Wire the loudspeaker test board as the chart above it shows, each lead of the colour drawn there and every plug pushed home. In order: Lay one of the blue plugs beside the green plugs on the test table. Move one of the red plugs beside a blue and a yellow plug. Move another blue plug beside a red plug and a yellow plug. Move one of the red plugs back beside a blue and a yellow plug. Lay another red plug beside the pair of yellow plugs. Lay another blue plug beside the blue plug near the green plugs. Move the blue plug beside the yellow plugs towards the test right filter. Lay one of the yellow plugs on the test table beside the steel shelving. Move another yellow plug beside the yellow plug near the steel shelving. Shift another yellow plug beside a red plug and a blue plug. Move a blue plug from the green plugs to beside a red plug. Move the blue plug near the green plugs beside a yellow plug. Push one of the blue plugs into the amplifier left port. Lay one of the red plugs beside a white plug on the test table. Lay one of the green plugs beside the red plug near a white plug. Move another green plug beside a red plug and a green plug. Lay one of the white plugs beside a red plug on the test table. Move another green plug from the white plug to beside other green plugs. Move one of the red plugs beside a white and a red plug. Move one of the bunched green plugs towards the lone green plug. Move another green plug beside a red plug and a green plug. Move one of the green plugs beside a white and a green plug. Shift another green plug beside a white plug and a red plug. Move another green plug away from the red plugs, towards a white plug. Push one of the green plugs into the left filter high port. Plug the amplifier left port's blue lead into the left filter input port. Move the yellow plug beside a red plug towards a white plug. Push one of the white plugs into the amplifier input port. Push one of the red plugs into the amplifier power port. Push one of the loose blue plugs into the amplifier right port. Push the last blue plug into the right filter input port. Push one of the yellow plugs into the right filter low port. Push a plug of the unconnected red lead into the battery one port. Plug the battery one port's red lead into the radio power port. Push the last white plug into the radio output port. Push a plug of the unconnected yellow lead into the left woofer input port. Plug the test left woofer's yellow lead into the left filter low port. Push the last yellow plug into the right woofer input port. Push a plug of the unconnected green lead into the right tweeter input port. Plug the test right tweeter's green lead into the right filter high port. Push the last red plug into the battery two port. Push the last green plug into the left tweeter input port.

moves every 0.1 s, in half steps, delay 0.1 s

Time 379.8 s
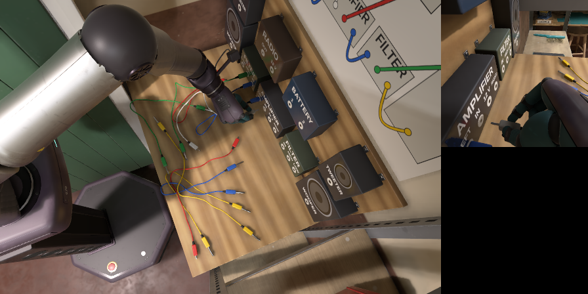C572 R533697339560578517528500404000t517537624i516557625m506545562r490543556l478542551e472585313

hold
hold
hold
hold
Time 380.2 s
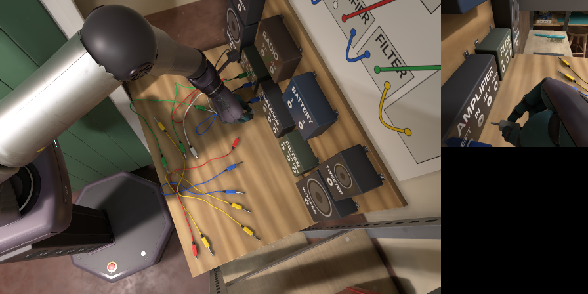C572 R533697339560578517528500404000t517537624i516557625m506545562r490543556l478542551e472585313

hold
hold
hold
hold
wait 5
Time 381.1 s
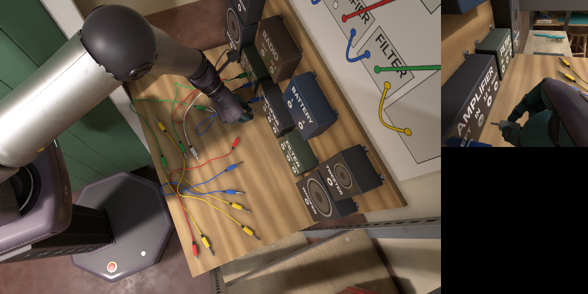C572 R533697339560578517528500404000t517537624i516557625m506545562r490543556l478542551e472585313

hold
hold
hold
hold
